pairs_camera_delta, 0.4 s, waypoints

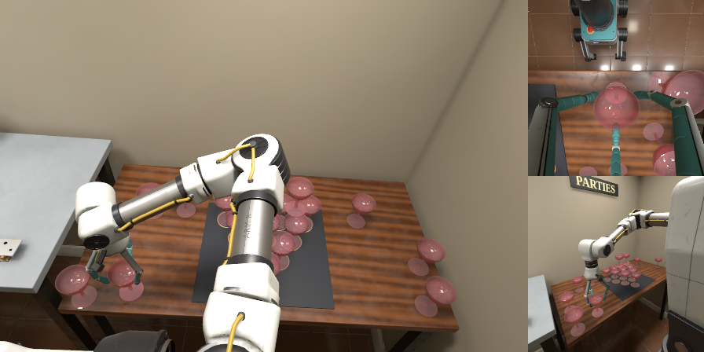R -381 267 938, -7 71 70, -85 -41 32, 74, tips 0 -43 199, 38 22 199, -37 21 199. Base. Camera 1733, 7 -71 -70

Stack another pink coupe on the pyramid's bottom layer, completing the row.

position x=+44 y=-63 z=-16 grip=-15 thumb thumb_x=+0 thumb_y=+3 thumb_z=-1 index index_x=-6 index_y=-4 index_z=+0 middle middle_x=+5 middle_y=-3 middle_z=+0 | base forward=+0 left=+0 turn_left=+0.0
